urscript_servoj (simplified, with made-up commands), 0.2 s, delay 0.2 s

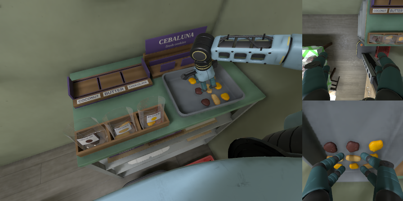R joints 97 70 -114 111 71 -88 49, 419 -392 920, -3 -36 -93, 100 -9 0, 36, tips 18 -27 131, 19 26 131, -19 26 131, -19 -26 131. L joints 154 75 -116 117 122 -115 136, 329 319 1221, 0 0 -100, 0 -100 0, 112, tips 19 66 131, 19 -66 131, -19 -66 131, -19 66 131. Torso joints 731. Base. Head -20 57. Camera 118 -24 1417, 51 -18 -84, -34 -94 0
right: servoj([1.6843, 1.2175, -1.9925, 1.9416, 1.2430, -1.5379, 0.8578])
right: rq_move(172)
right: set_thumb([0.018, -0.027, 0.131])
right: set_index([0.019, 0.026, 0.131])
right: set_middle([-0.019, 0.026, 0.131])
right: set_ring([-0.019, -0.026, 0.131])
left: servoj([2.6906, 1.3139, -2.0165, 2.0469, 2.1276, -2.0107, 2.3679])
left: rq_move(0)
left: set_thumb([0.019, 0.066, 0.131])
left: set_index([0.019, -0.066, 0.131])
left: set_middle([-0.019, -0.066, 0.131])
left: set_ring([-0.019, 0.066, 0.131])
set_torso([0.731])
set_base([0.000, 0.000, 0.0000])
set_head([-0.3492, 1.0011])

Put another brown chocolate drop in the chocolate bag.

right: servoj([1.6091, 1.1960, -2.0154, 1.8965, 1.1934, -1.4530, 0.8700])
right: rq_move(185)
right: set_thumb([0.018, -0.024, 0.130])
right: set_index([0.019, 0.021, 0.130])
right: set_middle([-0.019, 0.022, 0.130])
right: set_ring([-0.019, -0.021, 0.130])
